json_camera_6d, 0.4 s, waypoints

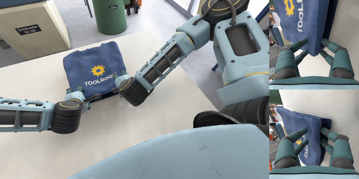R -64 -31 557, -27 -17 95, 29 92 25, 33, tips 19 -25 131, 19 24 131, -19 24 131, -19 -24 131. L -238 34 517, -28 -17 95, 29 92 25, 32, tips 19 24 131, 19 -24 131, -19 -25 131, -19 24 131. Base. Camera 542, 0 -52 -86
{"right": {"position": [-0.064, -0.031, 0.557], "rotation": [0.917, -0.342, 0.205, 0.289, 0.924, 0.249], "gripper": 0.033, "thumb": [0.019, -0.025, 0.131], "index": [0.019, 0.024, 0.131], "middle": [-0.019, 0.024, 0.131], "ring": [-0.019, -0.024, 0.131]}, "left": {"position": [-0.238, 0.034, 0.517], "rotation": [0.917, -0.343, 0.206, 0.289, 0.924, 0.251], "gripper": 0.032, "thumb": [0.019, 0.024, 0.131], "index": [0.019, -0.024, 0.131], "middle": [-0.019, -0.025, 0.131], "ring": [-0.019, 0.024, 0.131]}, "base": [0.000, 0.000, 0.000]}

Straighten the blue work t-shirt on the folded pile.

{"right": {"position": [-0.062, -0.026, 0.550], "rotation": [0.917, -0.345, 0.200, 0.306, 0.930, 0.202], "gripper": 0.038, "thumb": [0.019, -0.027, 0.131], "index": [0.019, 0.027, 0.131], "middle": [-0.019, 0.028, 0.131], "ring": [-0.019, -0.027, 0.131]}, "left": {"position": [-0.235, 0.039, 0.511], "rotation": [0.917, -0.345, 0.202, 0.305, 0.930, 0.205], "gripper": 0.038, "thumb": [0.019, 0.028, 0.131], "index": [0.019, -0.027, 0.131], "middle": [-0.019, -0.027, 0.131], "ring": [-0.019, 0.028, 0.131]}, "base": [0.000, 0.000, 0.000]}
